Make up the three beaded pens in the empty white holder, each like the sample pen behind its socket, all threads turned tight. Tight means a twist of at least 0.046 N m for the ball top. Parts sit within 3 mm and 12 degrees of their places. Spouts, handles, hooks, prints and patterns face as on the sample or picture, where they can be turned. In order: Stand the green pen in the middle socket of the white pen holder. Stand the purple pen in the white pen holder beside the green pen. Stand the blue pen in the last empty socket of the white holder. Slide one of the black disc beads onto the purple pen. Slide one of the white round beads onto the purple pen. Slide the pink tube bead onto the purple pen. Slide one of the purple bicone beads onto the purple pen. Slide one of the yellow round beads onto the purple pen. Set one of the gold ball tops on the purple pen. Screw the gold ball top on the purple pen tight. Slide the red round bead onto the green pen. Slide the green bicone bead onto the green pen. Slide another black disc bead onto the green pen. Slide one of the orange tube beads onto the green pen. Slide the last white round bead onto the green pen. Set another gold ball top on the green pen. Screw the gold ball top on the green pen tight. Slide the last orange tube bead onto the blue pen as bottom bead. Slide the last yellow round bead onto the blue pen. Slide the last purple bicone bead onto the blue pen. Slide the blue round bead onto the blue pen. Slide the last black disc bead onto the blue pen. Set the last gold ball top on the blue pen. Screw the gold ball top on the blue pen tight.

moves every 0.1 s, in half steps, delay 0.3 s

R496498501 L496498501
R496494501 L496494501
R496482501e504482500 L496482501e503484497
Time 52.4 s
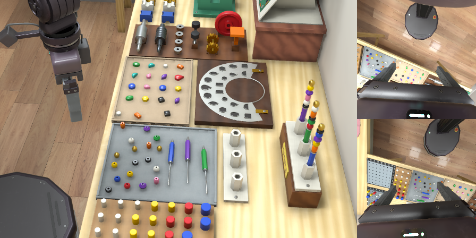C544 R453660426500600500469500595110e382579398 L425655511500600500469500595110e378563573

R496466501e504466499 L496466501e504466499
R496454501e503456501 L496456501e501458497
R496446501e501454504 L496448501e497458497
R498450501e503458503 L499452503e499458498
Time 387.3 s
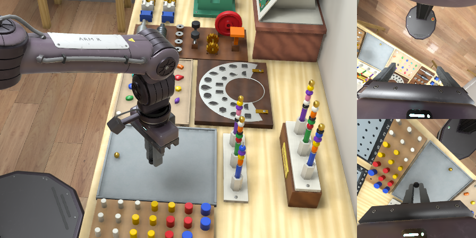C544 R500703430500600500437500578014e437608396 L431632524500600500457500590110e377540579

R592450507
R592452507e569476576 Le503500495
R590464506500500500500e570466590
R589472502e571472613
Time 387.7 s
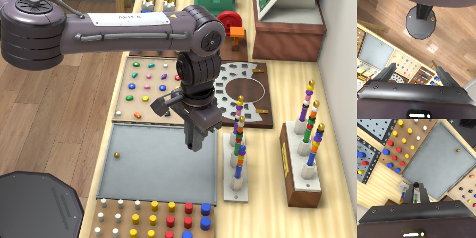C544 R518694431500600500437500578014e451607407 L431632524500600500457500590110e377539579

R572480500
R551488500
R524498498
R506498499
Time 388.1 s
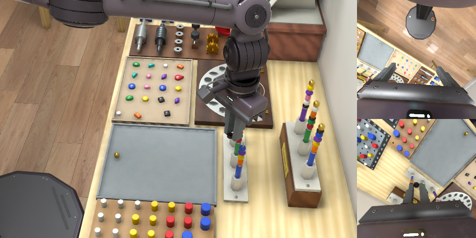C544 R538687432499600501437499578014e465601429 L431632524500600500457500590110e376539579

R493498497500500498500
R491498498
hold
hold
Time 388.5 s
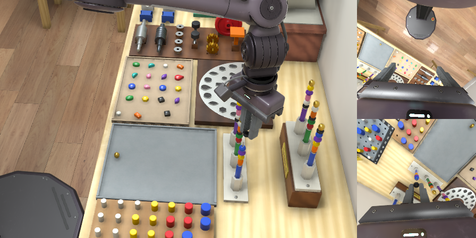C544 R542687431500600500437500578014e468603437 L431632524500600500457500590110e376539579

hold
hold
hold
hold
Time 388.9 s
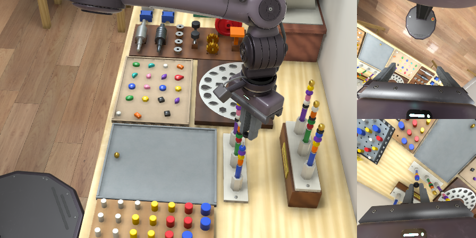C544 R542687431500600500437500578014e468604437 L431632524500600500457500590110e376540579

hold
R488496503
R488496503
hold
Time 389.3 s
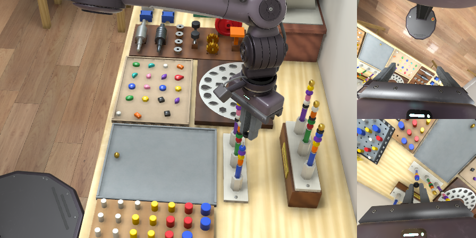C544 R542687431500600500437500578014e468604437 L431632524500600500457500590110e376540579

hold
R490508502
R488520503
R492522500
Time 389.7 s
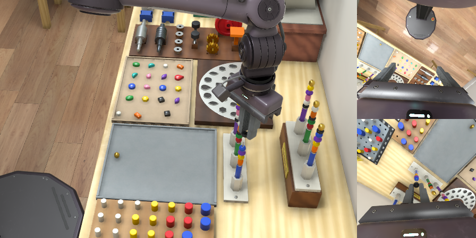C544 R541687431500600500437500578014e468603435 L431632524500600500457500590110e376540579

R494516499
R494514501
R495512503
R492514502
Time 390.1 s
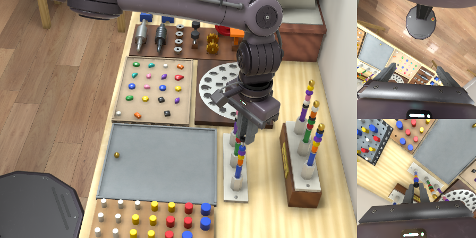C544 R541692431500600500437500578014e468605434 L431632524500600500457500590110e376540579

R494516499
R496516499
R496512501
R494510501
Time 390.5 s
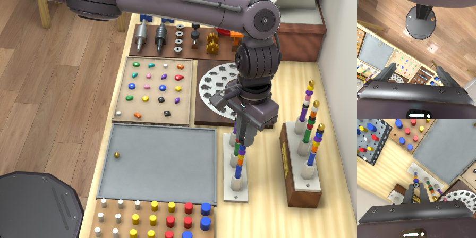C544 R541694431500600500437500578015e468606435 L431632524500600500457500590110e376540579

hold
hold
hold
hold
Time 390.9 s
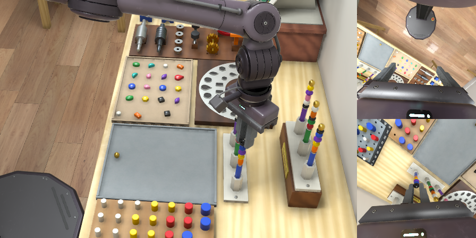C544 R541694432500600500437500578014e468607436 L431632524500600500457500590110e377540579

R494500499
R491492498
R492478500
R492466502
